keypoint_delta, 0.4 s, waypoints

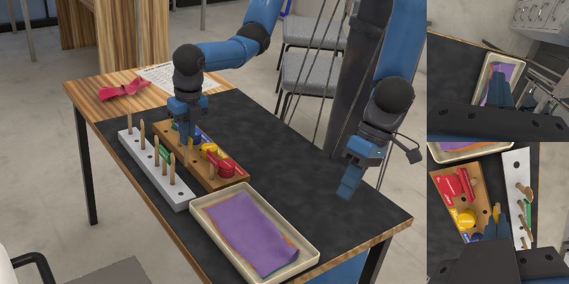R -34 655 989, 0 100 -1, -85 0 -53, 5. L 313 602 731, -30 91 -27, -68 -41 -61, 0. Base. Camera 790, 3 56 83, 100 -6 0

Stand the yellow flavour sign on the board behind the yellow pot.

R514500534497500500504500504 L500500500 B500500500
